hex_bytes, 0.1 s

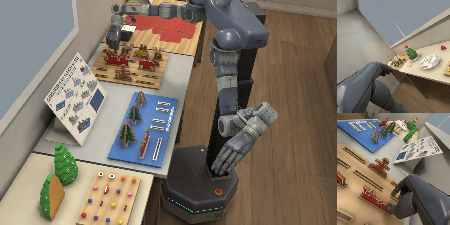R -245 1196 1930, 0 100 0, -17 0 -99, 11, tips 15 29 125, 15 65 126, 6 44 74, -10 41 66, -21 39 60. L 252 959 831, -32 88 -35, 60 48 64, 96, tips 15 12 123, 21 -106 124, 4 -106 125, -13 -107 122, -28 -104 102. Base. Camera 2128, 4 66 75, 100 -6 0

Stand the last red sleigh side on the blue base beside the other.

7FF7FF830800800800E42800800800800800800800800800800800800800800800800800800800800800000800800800800800800800800800800800800800800800800800800
